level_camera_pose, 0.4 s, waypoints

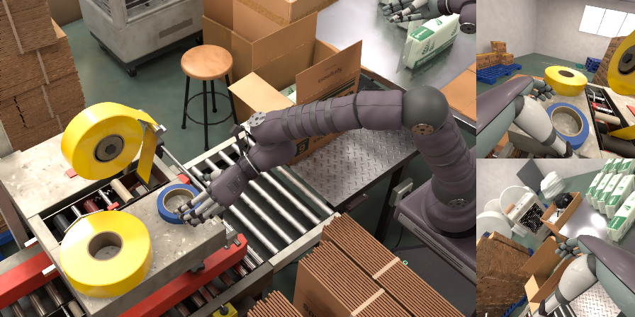R 444 956 1450, -92 39 -4, 11 36 93, 114, tips 15 -24 137, 21 109 141, 4 109 141, -13 110 136, -28 111 118. L -121 1103 888, -73 65 21, 37 11 92, 114, tips 15 24 137, 21 -109 141, 4 -109 140, -13 -110 136, -28 -111 118. Camera 1157, 0 74 67, 100 0 0
R611739612408539496511536593114t500500500i500500500m500500500r500500500l500500500 L470776472427565521537511592114t500500500i500500500m500500500r500500500l500500500

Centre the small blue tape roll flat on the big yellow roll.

L461783473429568520537511592112t500495502i500506500m500506500r500506500l501504502
